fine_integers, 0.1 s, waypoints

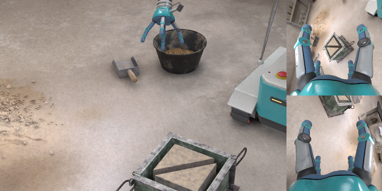R 304 -481 304, 67 40 -63, 54 -84 3, 126, tips 0 -73 123, 72 0 123, 0 72 123, -72 0 123. L 473 112 413, 6 -88 -47, -100 -1 -9, 126, tips 0 73 123, 73 0 123, 0 -73 123, -73 0 123. Camera 1572 462 1168, -63 -52 -58, -62 79 -3
30352,-48070,30448,-25407,-7588,-12285,12610,0,-7254,12322,7236,0,12329,0,7236,12329,-7236,0,12329,47346,11209,41273,15547,-16209,10261,12610,0,7274,12311,7281,0,12307,0,-7282,12307,-7281,0,12307

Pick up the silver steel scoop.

30102,-48405,30161,-25403,-7591,-12289,12610,0,-6904,12323,6935,0,12329,0,6935,12329,-6935,0,12329,47344,11212,41226,15549,-16206,10262,12610,0,7274,12311,7282,0,12307,0,-7282,12307,-7282,0,12307
